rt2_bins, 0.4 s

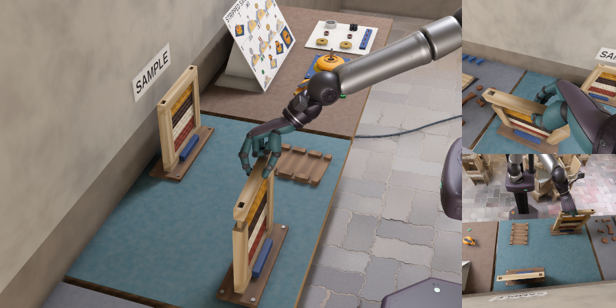R 562 408 1121, 0 51 -86, 100 1 1, 19, tips 15 30 124, 23 64 125, 6 64 125, -10 41 58, -21 39 54. Base. Camera 221 1467 1999, 29 -75 -60, -94 -34 -2

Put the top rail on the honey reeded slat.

0 128 127 121 132 130 124 244 128 128 128 128 128 128 128 128 128 128 128 128 128 128 128 128 128 128
